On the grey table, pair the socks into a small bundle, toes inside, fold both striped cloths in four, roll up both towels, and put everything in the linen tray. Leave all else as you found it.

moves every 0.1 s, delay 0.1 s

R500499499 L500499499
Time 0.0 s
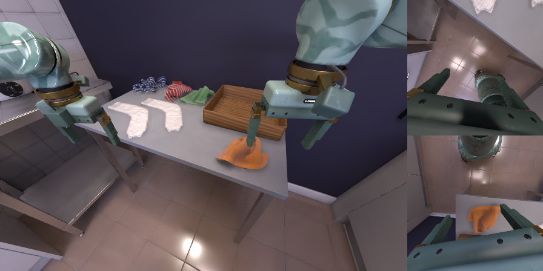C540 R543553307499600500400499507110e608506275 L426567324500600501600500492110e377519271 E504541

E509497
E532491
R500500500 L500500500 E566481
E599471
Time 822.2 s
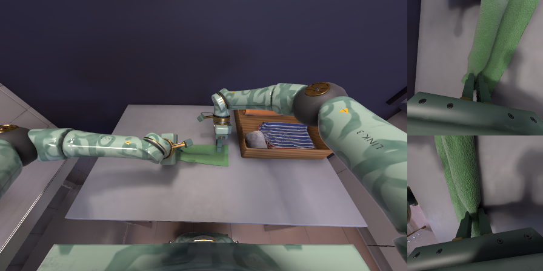C551 R519631335496591460501540592016e565547311 L476629335517584552499553415008e398562294 E500552

R500494502519500500500
R500496502519500500500
R500497502519500500500
R500497501518500500500
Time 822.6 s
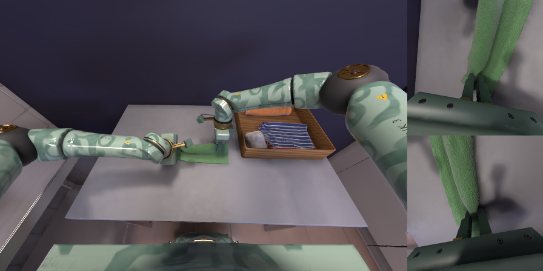C551 R519629336497599487501513599015e574538310 L476629335517584552499553415008e398562294 E500552

R500498499518500500500
R500499498519500500500
R500499498519501500500
R501499497519501500500
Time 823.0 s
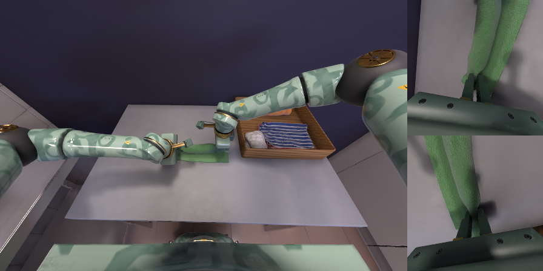C551 R519628336497599514501486599015e577533310 L476629335516584552499553415008e398562294 E500552

R500499497519500500500
R500500497519500500497
R500501497518500500500
R500501496518500500500e482502502
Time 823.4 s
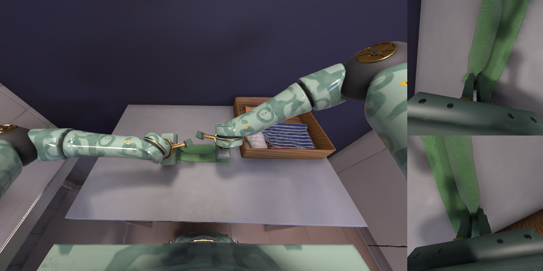C551 R519628335497591541501459591014e575531310 L476629335516584552499553415008e398562294 E500552

R500501496517500500500e467491502
R500500498511500500500e470489501
hold
hold
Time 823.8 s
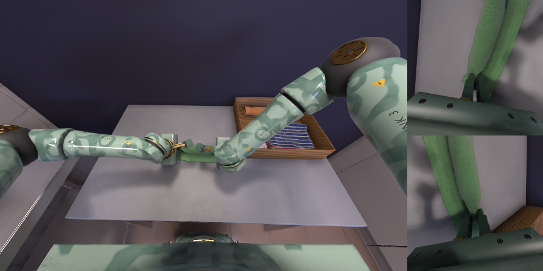C551 R519628334497580560501440580014e566529311 L476629335517584552499553415008e399562295 E500552

hold
hold
L500500498500500500506
L501500496499500500520
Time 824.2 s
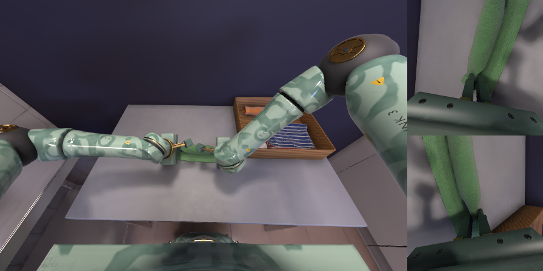C551 R519628334497580560501440580014e565528311 L476628335516584552499553415008e398562294 E500552

L501500496
L501499497498500500506
L500494498492500500500
L500488500486500500506
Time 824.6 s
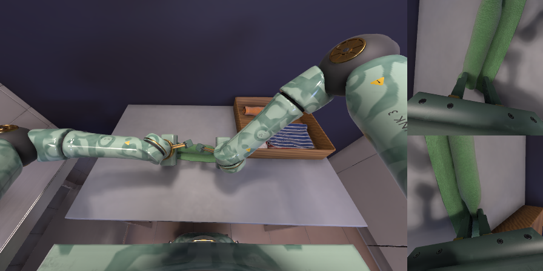C551 R519628334497580560501440580014e565528311 L476629334516585550499551414034e399562295 E500552

L500485500483500500500
L500485500482500501500
L500489501481500501500
L500494503481500500505
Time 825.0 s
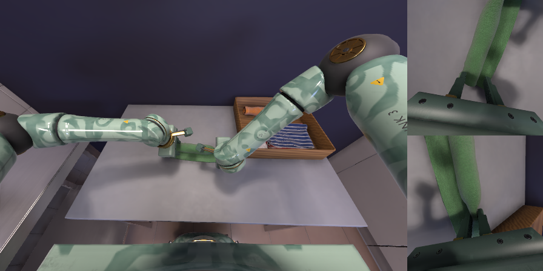C551 R519628334497580560501440580014e565528311 L476623334516594530499531405040e400554298 E500552

L500498505481500500500
L500498506482500500500
L501498507482500500500
L500499508481500500505
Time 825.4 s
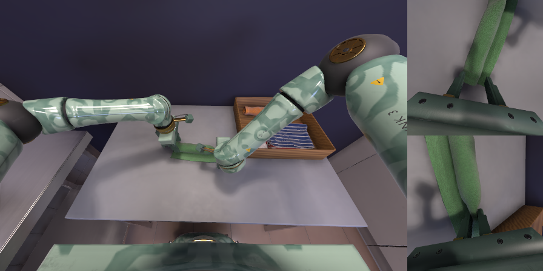C551 R519628334497580560501440580014e565528310 L476622336515599503499504400045e405551302 E500552

L500499509481499500500
L500499508482499500500
L501499507482500500500
L501499505483500500500
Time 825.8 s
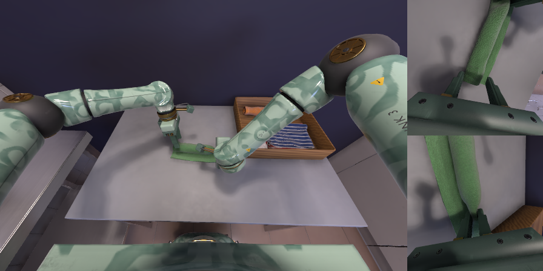C551 R519628334497580560501440580014e565528310 L476621340515596477499476403050e415551306 E500552

L501499503489500500500
L500500501496500500503
hold
hold
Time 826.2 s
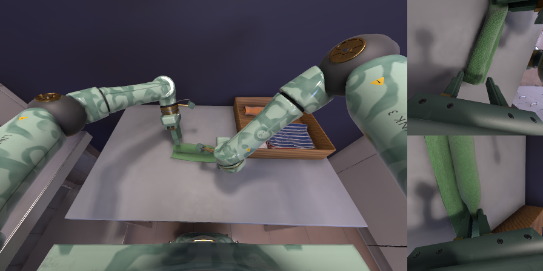C551 R519628334497580560501440580014e565528310 L476621341515591460498460408053e424553308 E500552

hold
hold
L502503501495500501500
L504508502490500501500
L505513501491500500500
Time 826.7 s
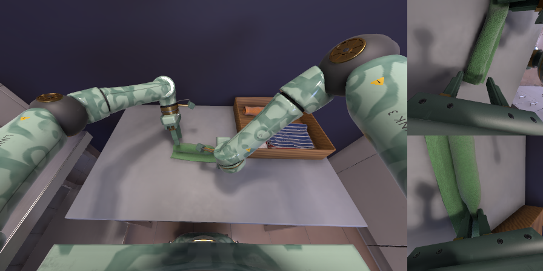C551 R519628334497580560501440580014e565528311 L477622342515590458499458409053e426554309 E500552

L502514499495500500500
L500513498498500500500e511514497
L499511497498500500497e508514497
L500508497
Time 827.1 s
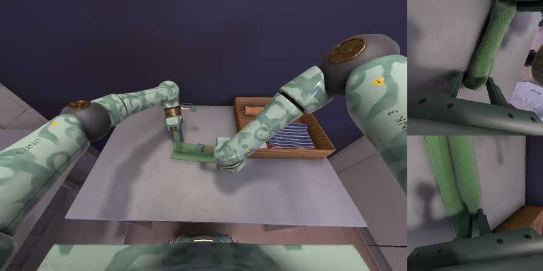C551 R519628334497580560501440580014e565528311 L478627342515585450499449414053e435559309 E500552

L500505498500500500497
L500503497
L500503495500500500497
L500504493
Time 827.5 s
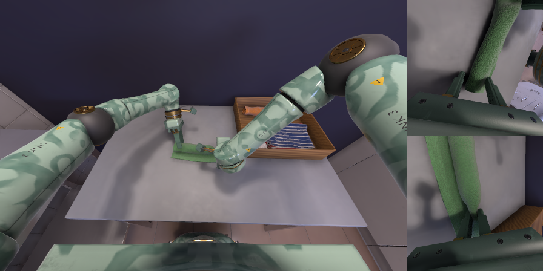C551 R519628334497580560501440580014e565528311 L478630341515585449499449414047e436562308 E500552

L500504493499500500497
L500504491
L500504491499500500497
L500504492
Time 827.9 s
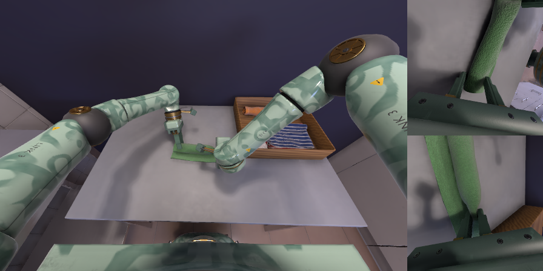C551 R519628334497580560501440580014e565528310 L477630340515585450499449414041e433562308 E500552

L500504493498500500497
L500504493498500500500
L500504494498500500497
hold
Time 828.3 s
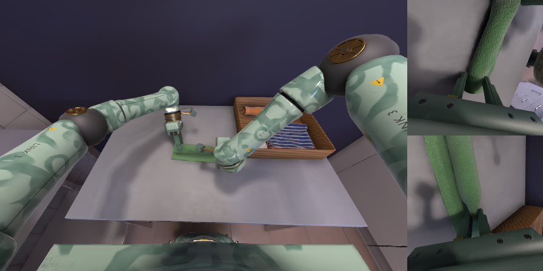C551 R519628334497580560501440580014e565528310 L477630338515585450499450414036e431562308 E500552

L500503495499500500497
hold
L500503496499500500497
hold
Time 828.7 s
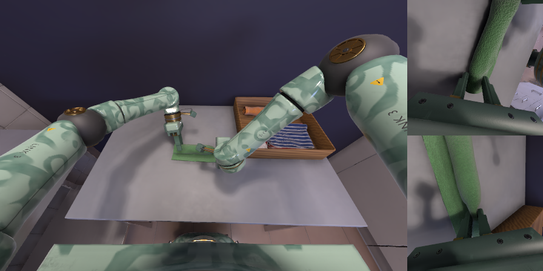C551 R519628334497580560501440580014e565528310 L477631338515585450499450414031e431562308 E500552

L501502498499500500497
hold
L501501498499500500497
hold
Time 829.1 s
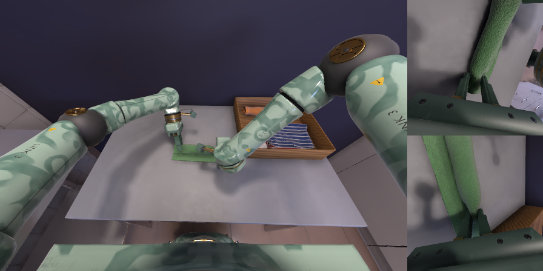C551 R519628334497580560501440580014e565528311 L477631337515585450499449414026e431562308 E500552

L500501499499500500497
hold
L500501499500500499497
hold
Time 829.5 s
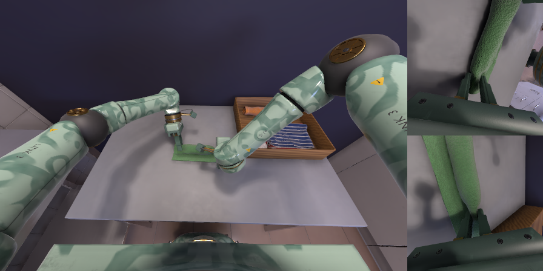C551 R519628334497580560501440580014e565528311 L477631337515585449499448414021e432563308 E500552

L500500500500500500497
hold
hold
hold
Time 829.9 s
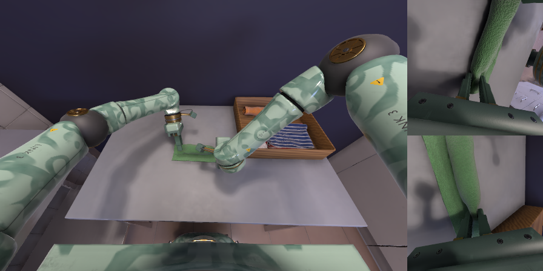C551 R519628334497580560501440580014e565528311 L477631337515584449499448414018e432563308 E500552

R500500499499500500500
R500501497498500500516
R500501497497500500500
R500500497495500500508
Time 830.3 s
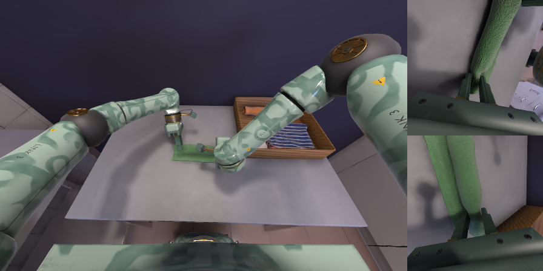C551 R519629333497581558501442581030e565528311 L477631337515584449499448414018e432563308 E500552

R501494498490500500500
R501488499484500500506
R500484500482500500500e518484496
R499485500481500500500e520491496
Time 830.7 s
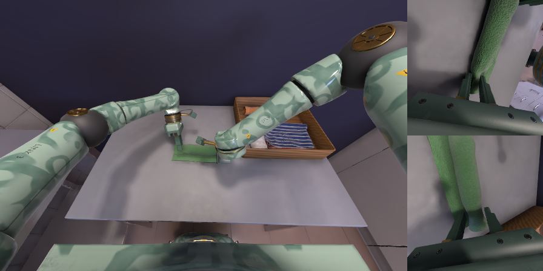C551 R519625333497590543501457590042e570524310 L477631337515584449499448414018e432563308 E500552

R499490500481500500500e520505498
R499495501480501500504e513512500
R500500502480500500500 L500501499
R500499506480500500500
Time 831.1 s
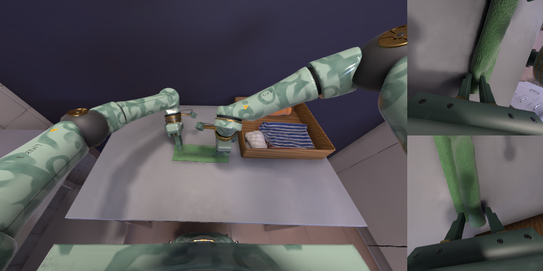C551 R519622333497599516502484599046e577525309 L477631337515584449499448414018e432563308 E500552

R500499506481500500500
R500500506481500500504
R500500507481500500500
R499500507481500501500
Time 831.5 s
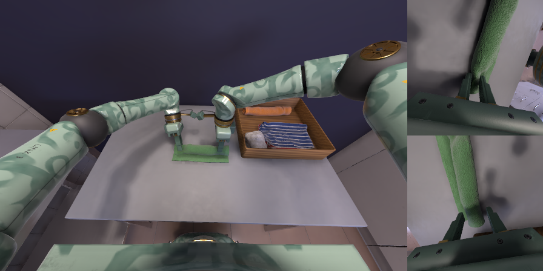C551 R519622336497599488502512599050e575530310 L477631337515584449499448414018e431563308 E500552

R500500506481499501500
R500499505482499500500
R500499502489500500500
R500499501496500500500
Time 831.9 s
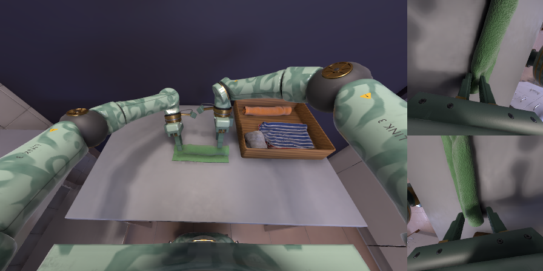C551 R519622338496592462501538592050e566539311 L477631337515584449499448414018e431563307 E500552

hold
R500500500
R500501499500500500503
R503504496495500500500
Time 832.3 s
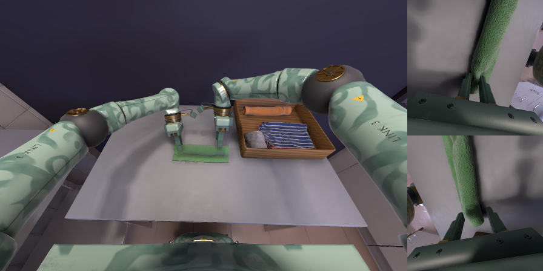C551 R519622338496592461501540592050e565540311 L477631337515584449499448415018e431563307 E500552

R506508494490500500500
R505512495491500500500
R502514497495500500500
R500513498497500500500
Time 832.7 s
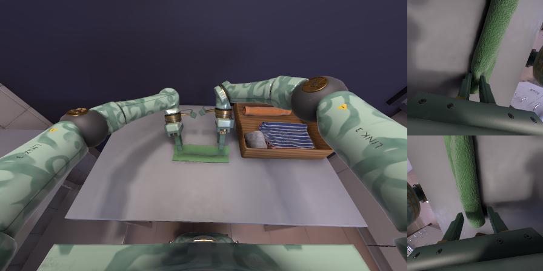C551 R521626337495587451501549587053e561545311 L478631337515584449499448415018e431563307 E500552

R500511498498500500497
R500508498
R500505498500500500497
R500503497
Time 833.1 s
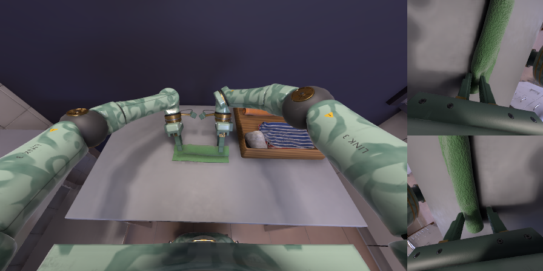C551 R521630336495586449501552586047e559550310 L478631337515584449499448415018e431563307 E500552

R500503496500500500497
R500503494
R500503493499500500497
R500504492
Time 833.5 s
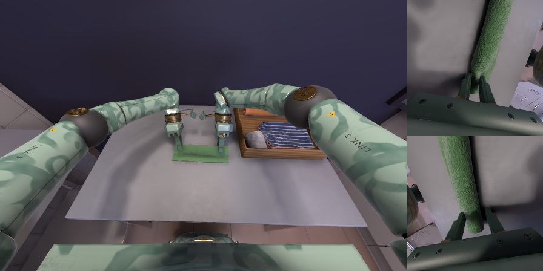C551 R521631335495586449501551586041e560550310 L478631337515584449499448415018e432563307 E500552

R500503493499500500497
R500504492
R500503493499500500497
R500504494
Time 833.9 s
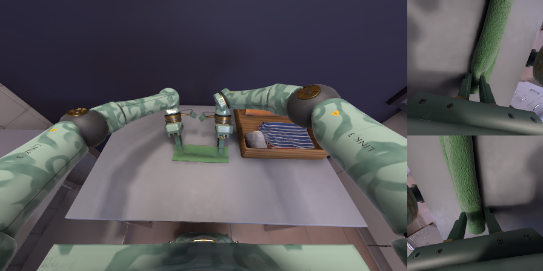C551 R521631334496586449501551586035e561549310 L478631337515584449499448415018e431563307 E500552

R500503495499500500497
hold
R500503496499500500497
hold
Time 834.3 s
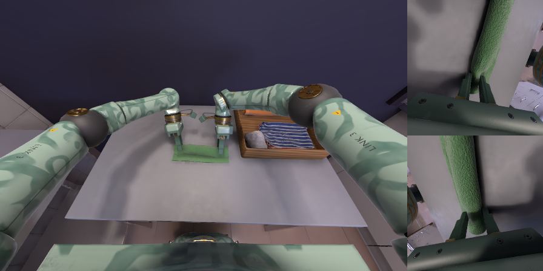C551 R520631333496586449501551586030e562549310 L478631337515584449499448415018e431563307 E500552

R500502497499500500497
hold
R500501498499500500497
hold
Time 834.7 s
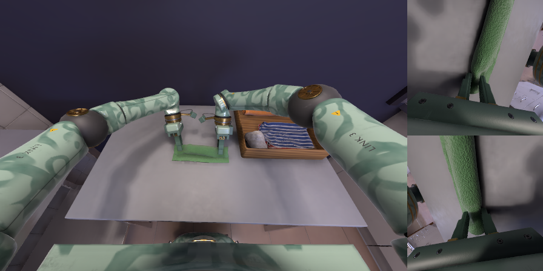C551 R520632333496586449501551586025e562549310 L478631337515584449499448415018e431563307 E500552

R500501499500500500497
hold
R500500500500500500497
hold
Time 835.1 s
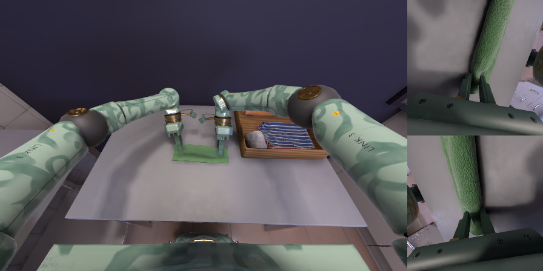C551 R520632332496586449501551586021e561549310 L478631337515584449499448414018e431563308 E500552

R501500500500500500497
hold
R500500500500500500497
hold
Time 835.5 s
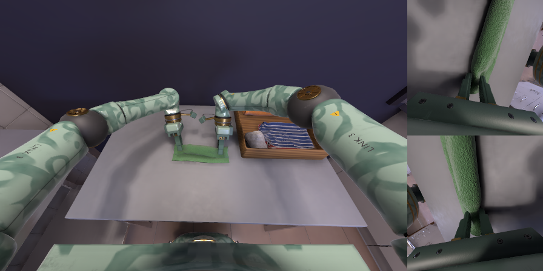C551 R521632332496585448501552586018e561550310 L478631337515584449499448414018e431563307 E500552

hold
hold
R501499501505500500500 L499498500505500500500
R501497502511500500500 L499496500511500500500
R501495503515500500500 L499495501515500500500
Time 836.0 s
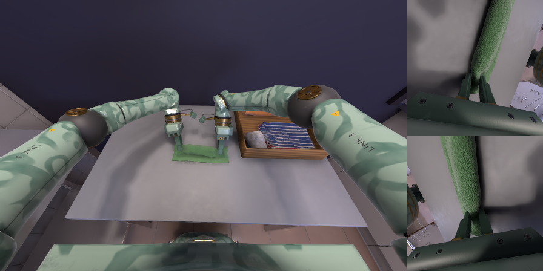C551 R520632332496587450501550587018e562549310 L477631337515586450499450413018e430562307 E500552

R501494504518500500500 L500494502518500500497
R500494506519500500497 L500494503519500500500
R500494507519500500500 L500494504519500500497
R500495506519500500500 L500496503519500499500
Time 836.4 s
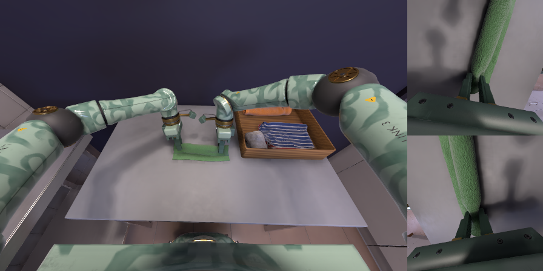C551 R521630334497596473501527596017e572540311 L477629338515595473499473404016e417559305 E500552

R500496505519500500500 L500497502519500499500
R500498504519500500500 L500497501519500500500
R501498503519500500497 L500498500519500500500
R501498502519500500500e507492498 L500499499519500500500
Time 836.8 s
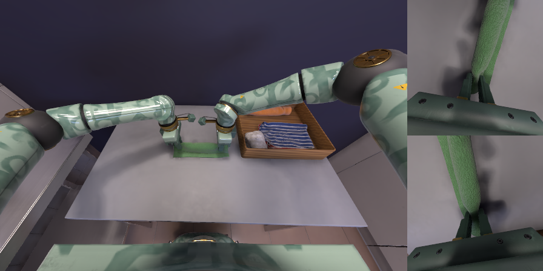C551 R521628337497600501501499600016e576532310 L477628339515599500499501400015e408558302 E500552

R500499502519500500500e507502499 L500499499519500500500
R500500502519500500500e506505499 L500499500519500500500e489503492
R500499501519500500500 L500500499519500500500
R500500499519500500500 L500500497519500500500
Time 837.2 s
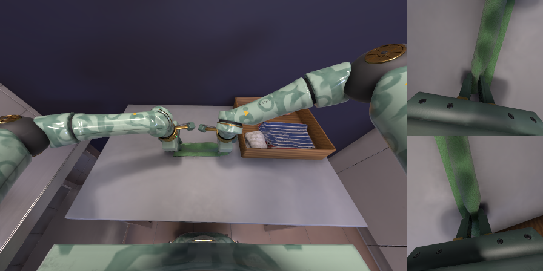C551 R521628338497596528501472596015e579531309 L477627339516595527499528404015e403559298 E500552

R500502496519500500500 L500501494519501500500
R499502494519500500500e483502503 L500502494520501500500
R499502494518500500500e453481503 L501502493518500500500
R500500497511500500500e455477501 L500501495512500500500
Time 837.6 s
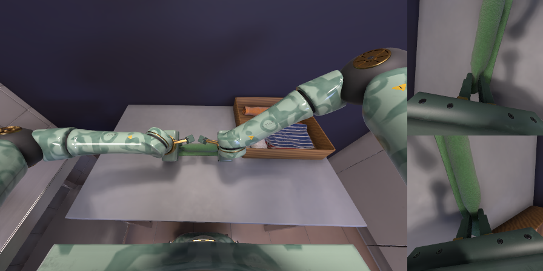C551 R521629336497585552501448585015e575532310 L477628337516584552499553415015e399565294 E500552

R501499500
R502501500500501500500 L500500500501500500500
R502500501
hold
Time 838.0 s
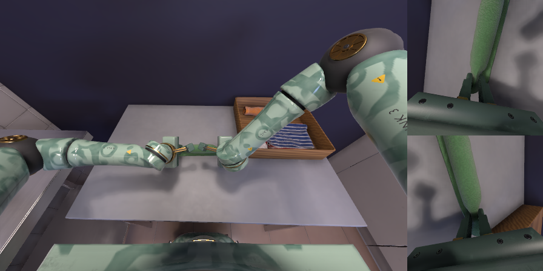C551 R521629335497580560501440580015e564526310 L477628336517578561499561421015e399568292 E500552

hold
hold
hold
hold
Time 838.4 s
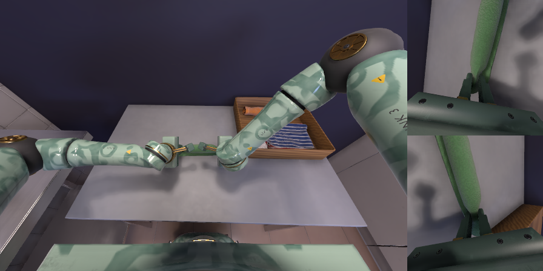C551 R521629336497580560501440580015e564526310 L477628336517578560499561421015e399568292 E500552

L500500499498500500500
L501500497496500500517
L501500496496500500500
L500499496495500500520
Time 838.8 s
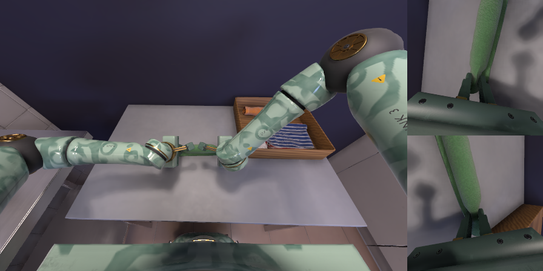C551 R521629336497580560501440580015e564526310 L477628335517580558499558419031e399568292 E500552

L499494498489500500500
L499489499484500500506
L500485499481500500500
L501484499481500501500
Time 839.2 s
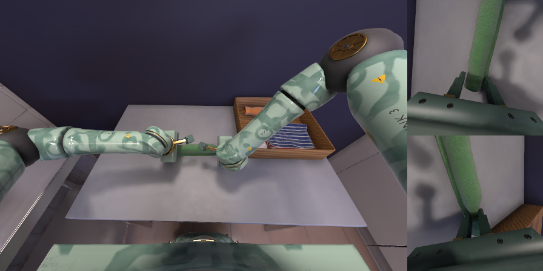C551 R521629336497580560501440580015e564526310 L477626334517589543499544410043e399563294 E500552

L501489501481500501500
L500495502480500500504
L500498504480500500500
L500499506480500500500
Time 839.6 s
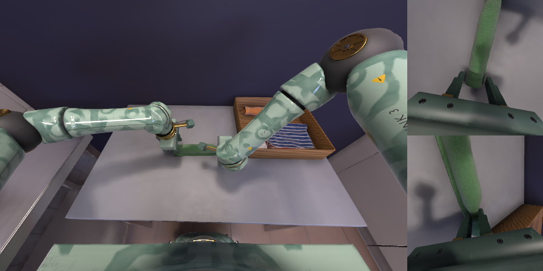C551 R521629336497580560501440580015e564526310 L477622335516597516499516401047e402556299 E500552

L501499507481499500500
L500499507481499500504
L500499507481500500500
L500499507481500500503
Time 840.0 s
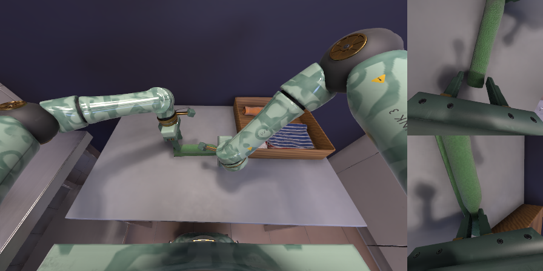C551 R521629336497580560501440580015e564526310 L477622338515598488499488401051e409554303 E500552

L501499507480500500500
L501499505482500500500
L500499502489500500500
hold
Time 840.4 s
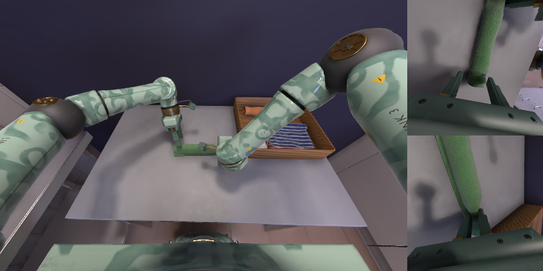C551 R521629336497580560501440580015e564526310 L478621340515591462498462408054e422555308 E500552

hold
L500500500
hold
L501500499499500500503
